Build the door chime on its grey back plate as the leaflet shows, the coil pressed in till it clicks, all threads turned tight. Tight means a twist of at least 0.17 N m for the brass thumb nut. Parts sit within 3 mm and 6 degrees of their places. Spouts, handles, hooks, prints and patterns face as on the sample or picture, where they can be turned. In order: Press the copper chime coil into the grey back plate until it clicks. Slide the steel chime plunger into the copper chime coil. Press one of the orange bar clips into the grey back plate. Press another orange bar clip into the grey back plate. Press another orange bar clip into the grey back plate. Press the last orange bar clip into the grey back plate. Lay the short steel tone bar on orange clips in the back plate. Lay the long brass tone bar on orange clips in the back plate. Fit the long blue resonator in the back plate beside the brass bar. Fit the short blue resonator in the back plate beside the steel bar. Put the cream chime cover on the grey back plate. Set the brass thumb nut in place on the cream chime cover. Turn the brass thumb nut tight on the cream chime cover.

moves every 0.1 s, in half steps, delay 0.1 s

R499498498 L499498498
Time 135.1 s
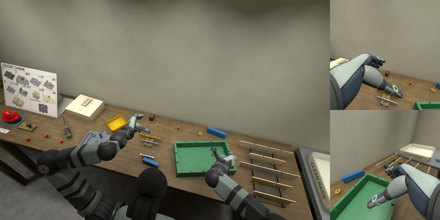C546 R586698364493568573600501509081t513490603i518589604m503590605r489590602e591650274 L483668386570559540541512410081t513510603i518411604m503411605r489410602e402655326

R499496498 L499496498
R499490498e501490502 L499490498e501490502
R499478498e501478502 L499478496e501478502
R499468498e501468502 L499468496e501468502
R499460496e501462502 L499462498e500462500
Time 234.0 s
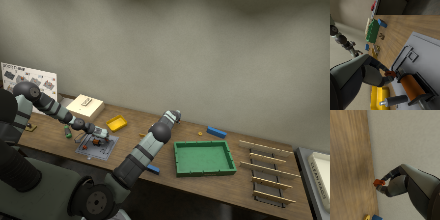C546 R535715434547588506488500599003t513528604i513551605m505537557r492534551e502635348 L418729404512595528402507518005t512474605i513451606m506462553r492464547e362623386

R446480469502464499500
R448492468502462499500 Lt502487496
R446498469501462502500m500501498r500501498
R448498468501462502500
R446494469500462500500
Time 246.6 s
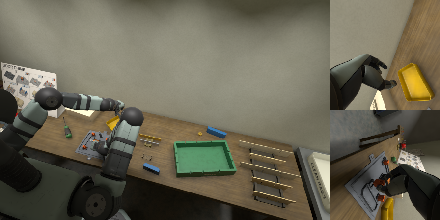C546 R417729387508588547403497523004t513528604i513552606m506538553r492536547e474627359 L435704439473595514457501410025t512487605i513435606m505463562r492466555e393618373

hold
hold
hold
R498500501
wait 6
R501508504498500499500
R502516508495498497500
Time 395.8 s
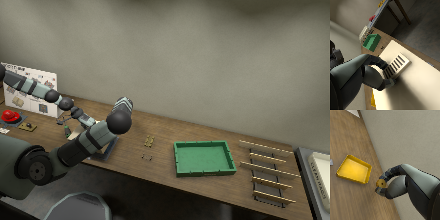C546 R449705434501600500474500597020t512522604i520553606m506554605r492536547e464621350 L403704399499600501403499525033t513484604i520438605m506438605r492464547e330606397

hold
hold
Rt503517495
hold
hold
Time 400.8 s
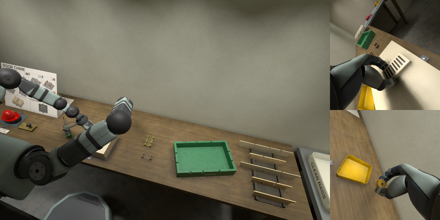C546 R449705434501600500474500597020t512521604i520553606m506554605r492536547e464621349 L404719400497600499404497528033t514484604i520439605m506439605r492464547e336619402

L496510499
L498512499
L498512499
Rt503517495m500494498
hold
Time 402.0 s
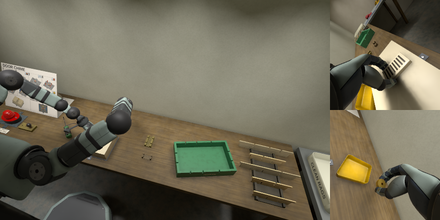C546 R449705434501600500474500597020t513522604i520553606m506554605r492536547e464621350 L403723400497600499404497527034t514485604i520438605m506439605r492464547e337621403

L496500499t500499500i500498500m500498500
Lt500499500
Lt500504499i500495500m500495500
R493498496500498500500 L498498499t499507499i500491500m500491500r500501504
R471504485500490500500 L498488499t499505500i499490500m500490501r500502505
R447512472500480500500 L498474499t499502500i499494500m499491500r500502506
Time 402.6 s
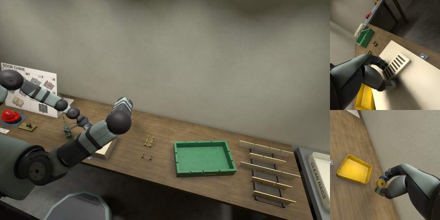C546 R448705433500600500473500596020t513522604i520553606m506554605r492536547e464621349 L403722400496600499404497527047t514491604i520431605m506432605r492465549e336620403

R423516458500472500500 L498454499t499499500i500501500m500499500r500501505
R406514450500466500500 L489442499t499498500i500504500m500503500
R400504450502462499500 L457450511r500500502
R402494449500462500500 L422470525m500503500
R407490454500466500500 L400486535r500500501
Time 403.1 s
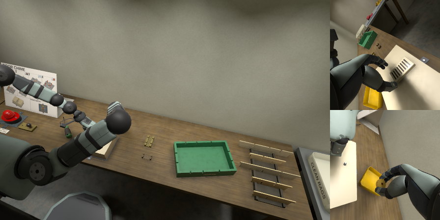C546 R429708423501600500449500586020t513522604i520553606m506554605r492536547e464620349 L400712401496600499404497527048t513491604i520430605m505429605r492466555e331612401

R417494458500470500500 L394492536
R438510469501478502500 L393488534501500502500
R461528479501486502500e498520523 L397484531
R482538488500492500500e500528525 L403480532
R495536495 L411480530
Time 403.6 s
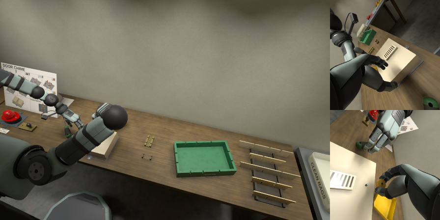C546 R410711414500600501430500571020t513522604i520553606m506554605r492536547e462621354 L370708411496600498404497526047t513491604i520431605m505431605r492466555e307604403

R498522499 L429482523
L452488513
L474494505
hold
hold
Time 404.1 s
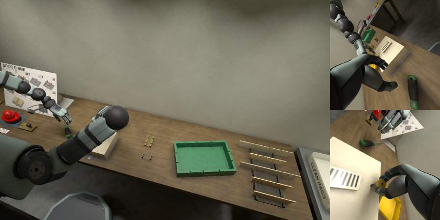C546 R410716414501600501429500571020t513522604i520553606m506554605r492536547e462622355 L357705415497600498404497526047t513491604i520431605m505431605r492466555e299602401

hold
Rt501517495
hold
hold
hold
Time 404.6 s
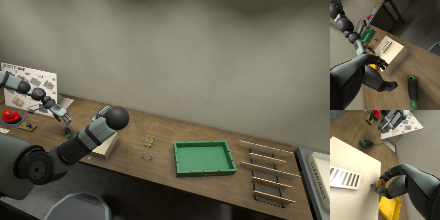C546 R410716414501600500429500571020t512522604i520553606m506555605r492536547e462622355 L357705415496600498404497526047t513491604i520431605m505431605r492466555e299602401

L499498498
hold
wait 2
R494504491
R490510486
R493512487
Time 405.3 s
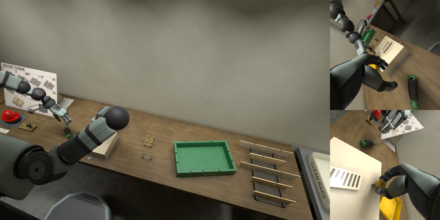C546 R409716413501600500429500571020t512522604i520553606m506555605r492536547e462623355 L357704415496600498404497526047t513491604i520431605m505431605r492466555e299602401

R496512493
hold
hold
hold
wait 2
R498504501t503517495m499493497
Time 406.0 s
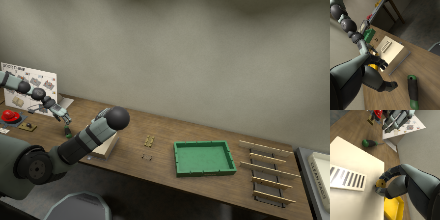C546 R409718412501600500429500571020t512522604i520553606m506555605r492536547e462624356 L357704415496600498404497526047t513491604i520431605m505431605r492466555e299602401

R498512501
R499514498
R499512498
hold
hold
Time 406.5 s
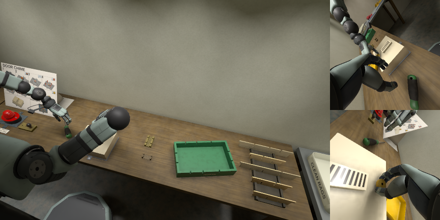C546 R409722412501600500429500571020t513521604i520553606m505554605r492536547e462626357 L357704415496600498404497526047t513491604i520431605m505431605r492466555e299602401

hold
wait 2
R499498498500526500500
R499498498500552500500
R499498498500572500500
R499500496498582501500e471492532
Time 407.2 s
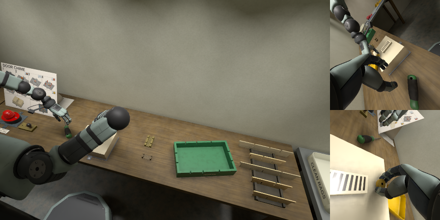C546 R409721412500600500443500582020t513522604i520553606m505554605r492536547e461625357 L357704415496600498404497526047t513491604i520431605m505431605r492466555e299602401

R499500496498584501500
R497500497500578500500e428480566
R497500497500572500500
R497502497500570500500
R497502497498574501500
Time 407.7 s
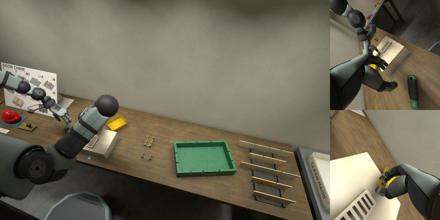C546 R409721413500600500511500599019t513522604i520553606m505554605r492536547e447620371 L357704415496600498404497526047t513491604i520431605m505431605r492466555e299602401

R497502497498576501500
R497502497498584501500
R497504497498598501500e394510536
R499504496498600499500t501509498i499494498m500496499e401506524
R497504497498586499500t500501500i500499500m500499500e423504514
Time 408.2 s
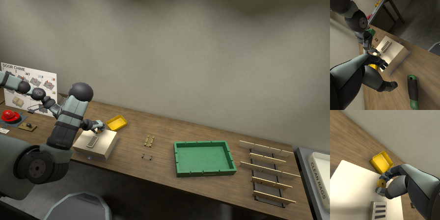C546 R409721413500600500576500565019t512522604i520553605m505555605r492536547e418619384 L357704415496600498404497526047t513491604i520431605m505431605r492466555e299602401

R497504497498558501500t500499500i500501500m500501500e448502505
R499504496499528502500
Rt501499500i500501500m500501500
R499502496498502501500t501499500i500501500
Rt501495500i500505500m500504500
